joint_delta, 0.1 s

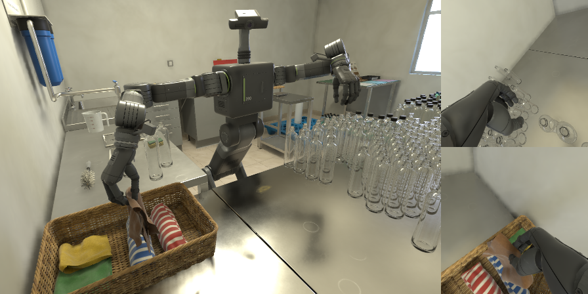R joints 104 91 -104 74 72 -71 64, 365 -708 248, 7 25 -97, 26 -94 -22, 0, tips 17 45 121, 22 59 125, 4 58 124, -13 55 122, -28 56 109. L joints 100 53 -76 120 81 -78 44, 428 146 393, 0 0 -100, -90 43 0, 31, tips 15 -24 124, 21 -70 125, 4 -70 125, -12 -70 122, -28 -72 109. Torso joints 362. Base. Camera 944 -806 604, -77 52 -38, 57 82 -4

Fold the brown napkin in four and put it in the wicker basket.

R464495486402532572470500t502519491i499484494m501494497r500499500l500500500 L500500500500500500500499t500500500i500500500m500500500r500500500l500500500 B500500500
